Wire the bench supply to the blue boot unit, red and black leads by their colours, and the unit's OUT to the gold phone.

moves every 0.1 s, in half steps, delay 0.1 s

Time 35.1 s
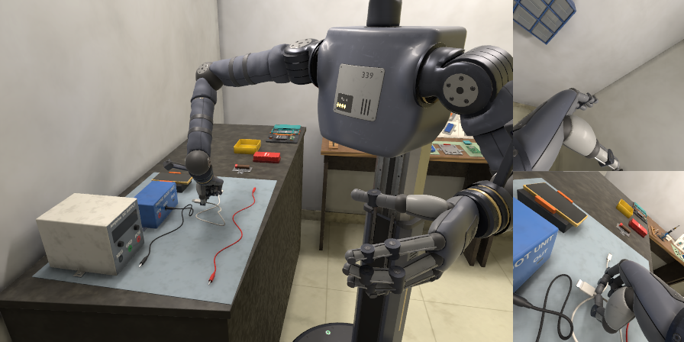C523 R455644518494600502521500598000t517538606i520552608m507545563r489542556l478541552e463544548 L528556340404505529528484595096t515512623i521394624m504394625r487393622l472396602e636597387

R449500513488502493500
R447500514488502493500
R457500511491502495500
R472500506
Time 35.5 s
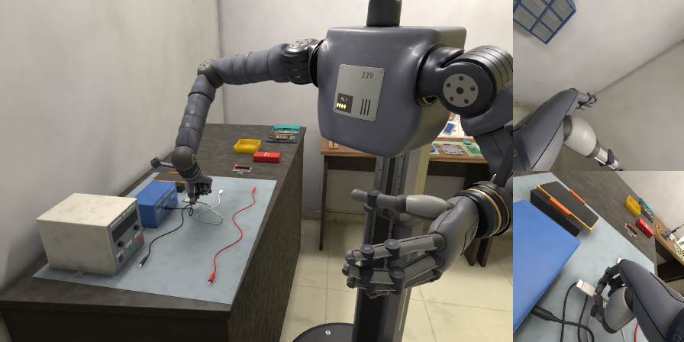C523 R444644520500600492523508597000t517538606i520552608m507545563r489542556l478541552e464542551 L528556340404505529528484595096t515512623i521394624m504394625r487393622l472396602e636597387

R478500504
R479500503
R480500505
R482500504
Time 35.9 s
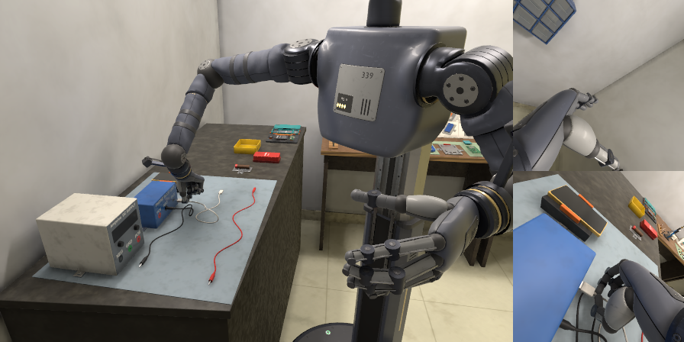C523 R439644521500600491523508597000t517538606i520552608m507545563r489542556l478541552e464542550 L528556340404505529528484595096t515512623i521394624m504394625r487393622l472396602e636597387

hold
R494498501
hold
hold
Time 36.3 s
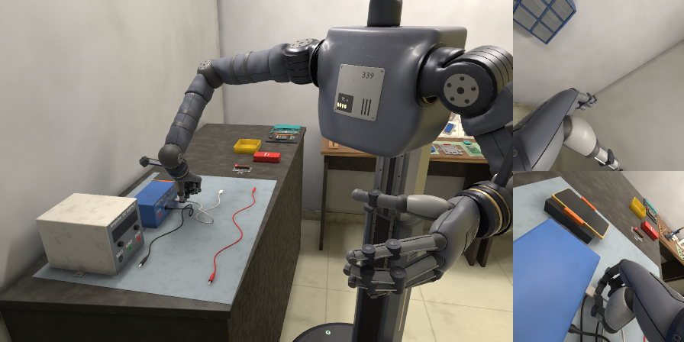C523 R438644521501600491523508597000t517538607i520552608m507545563r489542556l478541552e463542550 L528556340404505529528484595096t515512623i521394624m504394625r487393622l472396602e636597387

hold
hold
hold
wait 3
R486500502
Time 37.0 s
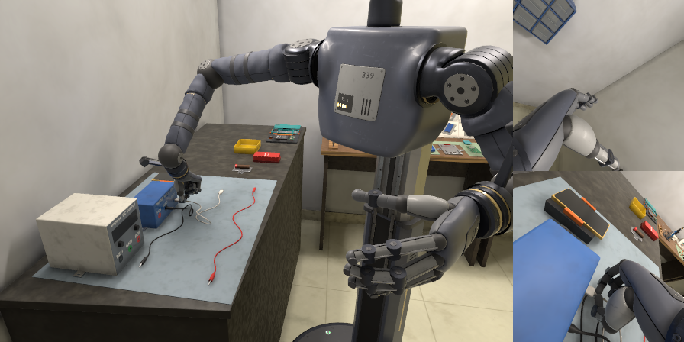C523 R438644521501600491523508597000t517538607i520552608m507545563r489542556l478541552e463542550 L528556340404505529528484595096t515512623i521394624m504394625r487393622l472396602e636597387

R477500502
R470502503
R467502505
hold
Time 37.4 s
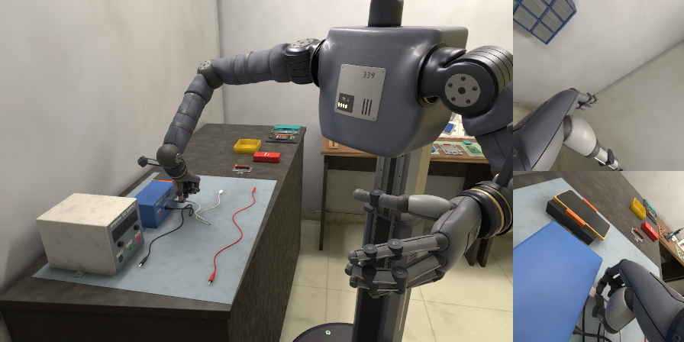C523 R436644522501600492523508597000t514538606i520552609m507545563r489542556l478541552e463542549 L529556340404504529528484595096t515512623i521394624m504394625r487393622l472396602e636597387

R477502502
R477502502
hold
R478502501t505514492i503486490r500501500
R487502501t506521486i504480484
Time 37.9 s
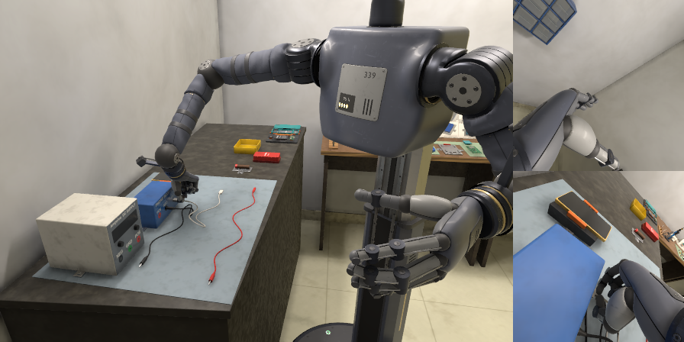C523 R435644522501600492523508597000t514538606i520552609m507545563r489542556l478541552e463542549 L529556340404504529528484595096t515512623i521394624m504394625r487393622l472396602e636597387

R498502501500500500500t507523483i505478481
R500502500t506517488i504484487m500500502r500499502l501499501
Rt504505497i501498495m499499504r500499504l501498505
Rt503495501i499508499m499499509r501496506l501497505
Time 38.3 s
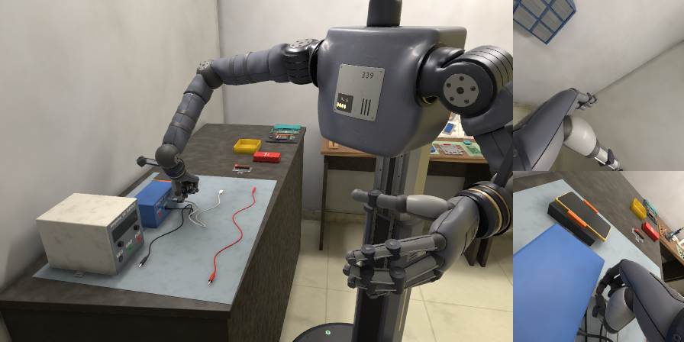C523 R435644522500600492523508597000t515538606i519552608m507545564r490542558l478541552e463542549 L528556340404505529528484595096t515512623i521394624m504394625r487393622l472396602e636597387

Rt503493502i499510500r500498507l500499506
Rt502492502i498510501
Rt501495500m500500502r500501503
Ri500501500m500500502
